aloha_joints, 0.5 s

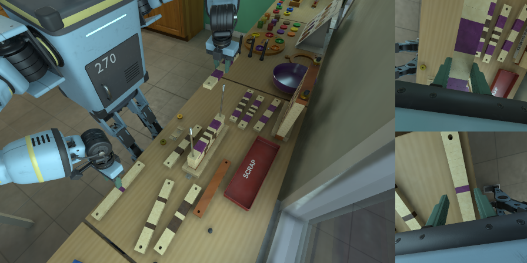R joints 101 68 -122 131 62 -77 -20, 294 -346 86, 0 -21 -98, -100 0 0, 48. L joints 123 38 -111 106 99 -90 -26, 445 221 280, 0 20 -98, 100 0 0, 35. Torso joints 501. Base. Camera 700 -384 733, -31 49 -81, 86 51 -2
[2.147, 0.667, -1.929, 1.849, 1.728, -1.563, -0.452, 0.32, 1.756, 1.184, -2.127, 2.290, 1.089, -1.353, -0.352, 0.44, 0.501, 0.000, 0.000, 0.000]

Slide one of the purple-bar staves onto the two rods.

[2.154, 0.350, -1.844, 1.523, 1.845, -1.645, -0.467, 0.00, 1.756, 1.184, -2.127, 2.291, 1.089, -1.353, -0.352, 0.44, 0.501, 0.000, 0.000, 0.000]
